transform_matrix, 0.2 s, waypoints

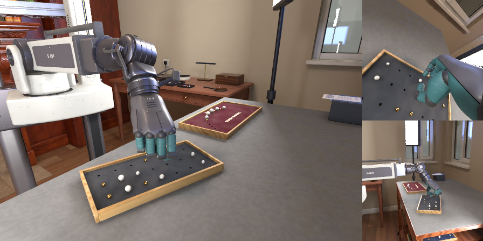R 641 145 50, -7 2 -100, 98 -20 -7, 6, tips 18 30 104, 18 65 105, 6 36 87, -8 31 79, -18 32 70. Camera 998 -50 282, -77 53 -34, 57 82 -2
matrix: 0.196 0.978 -0.067 0.641 0.981 -0.195 0.016 0.145 0.003 -0.068 -0.998 0.050; gripper: 0.006; thumb: 0.018 0.030 0.104; index: 0.018 0.065 0.105; middle: 0.006 0.036 0.087; ring: -0.008 0.031 0.079; little: -0.018 0.032 0.070

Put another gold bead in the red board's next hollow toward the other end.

matrix: 0.399 0.916 -0.047 0.656 0.917 -0.399 0.020 0.096 -0.001 -0.051 -0.999 0.034; index: 0.019 0.065 0.105; ring: -0.008 0.031 0.078; little: -0.018 0.033 0.071
